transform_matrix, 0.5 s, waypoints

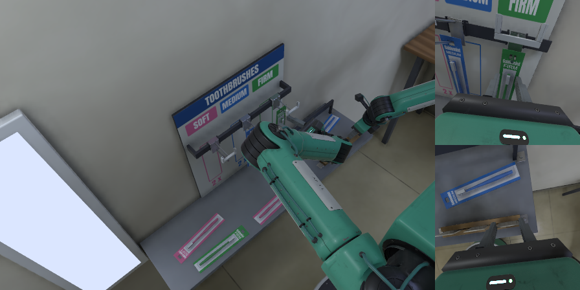R 530 -375 51, 34 0 -94, 0 -100 0, 50. L 641 -79 260, 99 11 -10, 11 -99 0, 35. Base. Camera 96 508 1217, 53 -29 -80, -61 -78 -13
right matrix: 0.942 0.003 0.336 0.530 0.004 -1.000 -0.002 -0.375 0.336 0.003 -0.942 0.051; gripper: 0.050
left matrix: 0.102 0.111 0.989 0.641 0.015 -0.994 0.110 -0.079 0.995 0.004 -0.103 0.260; gripper: 0.035
base: 0.000 0.000 0.000

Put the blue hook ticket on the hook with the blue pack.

right matrix: 0.943 0.002 0.333 0.533 0.003 -1.000 -0.002 -0.351 0.333 0.003 -0.943 0.133; gripper: 0.047
left matrix: 0.250 0.011 0.968 0.597 -0.102 -0.994 0.037 -0.075 0.963 -0.108 -0.247 0.251
